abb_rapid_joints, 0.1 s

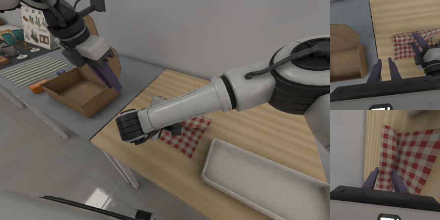R joints 100 -15 -114 93 -123 96 40, 492 59 47, 76 -25 -60, -57 19 -80, 48. L joints 137 59 -120 115 -74 77 -147, 454 259 180, 28 -8 -96, -30 -95 -1, 26. Torso joints 265. Base. Camera 147 17 434, 67 14 -73, 21 -98 0
T_ROB_R: MoveAbsJ [100.5,-15.1,-114.0,92.9,-123.1,95.9,40.1], vmax, fine, tool0;
T_ROB_R: g_MoveTo 47.8;
T_ROB_L: MoveAbsJ [137.4,59.0,-120.3,114.9,-73.9,77.3,-147.0], vmax, fine, tool0;
T_ROB_L: g_MoveTo 25.6;
Set_torso [265.1];
Set_base [0.0,0.0,0.0];

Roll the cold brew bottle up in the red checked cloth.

T_ROB_R: MoveAbsJ [99.9,-17.2,-116.7,92.6,-125.4,97.4,42.7], vmax, fine, tool0;
T_ROB_R: g_MoveTo 62.8;
T_ROB_L: MoveAbsJ [137.4,58.9,-120.3,114.9,-73.9,77.3,-147.0], vmax, fine, tool0;
